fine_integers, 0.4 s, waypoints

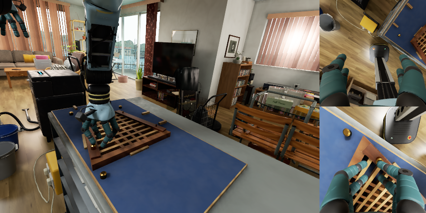R 220 -389 72, -1 1 -100, 2 100 1, 20, tips 19 -19 131, 19 17 129, -19 19 131, -19 -20 131. L 385 146 377, 0 0 -100, 0 -100 0, 112, tips 19 66 131, 19 -66 131, -19 -66 131, -19 66 131. Base. Camera -172 -666 372, 91 21 -35, 25 -97 8
22022,-38917,7182,-335,-31323,-110,1959,1857,-1925,13109,1857,1654,12894,-1857,1948,13119,-1857,-1965,13090,38470,14608,37738,31411,1,-18,11170,1855,6611,13104,1857,-6605,13105,-1857,-6606,13105,-1857,6615,13101,0,0,0

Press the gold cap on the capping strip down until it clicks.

21984,-39194,7504,-317,-31374,18,2747,1857,-1849,13105,1857,2456,13355,-1857,1959,13114,-1857,-1914,13095,38526,14441,37774,31425,0,-6,11170,1855,6611,13104,1857,-6605,13105,-1857,-6606,13105,-1857,6615,13101,-4,-9,3
